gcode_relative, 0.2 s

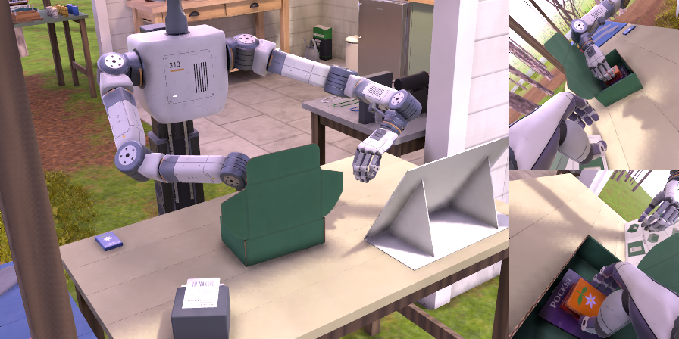R 592 38 58, -1 0 -100, -1 100 0, 50, tips 15 13 124, 21 78 125, 3 78 125, -13 78 121, -27 74 110. L 636 321 154, 2 -14 -99, -16 98 -14, 36, tips 15 -22 124, 21 -72 125, 4 -73 125, -13 -73 122, -27 -75 109. Base. Camera 1935 -630 880, -83 39 -40, 44 90 -5

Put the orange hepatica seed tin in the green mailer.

T1 G91 G1 X0.0 Y0.2 Z-9.6 A0.0 B0.0 C0.0 S34.6
T2 G91 G1 X0.0 Y0.0 Z0.0 A0.0 B0.0 C0.0 S35.2
